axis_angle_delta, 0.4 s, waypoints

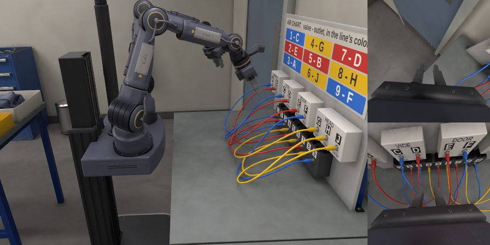R 576 -40 261, 51 0 -86, 0 -100 0, 27. L 478 399 269, 38 32 -87, 64 -77 0, 24. Base. Camera 261 -1207 639, 1 92 -40, 100 -2 -3

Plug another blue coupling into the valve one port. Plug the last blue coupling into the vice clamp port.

right position: -7.2 -7.2 1.5; rotation: -0.54 0.66 -0.52 0.9; gripper: 3.0
left position: 0.0 0.0 0.0
base: 0.0 0.0 0.0
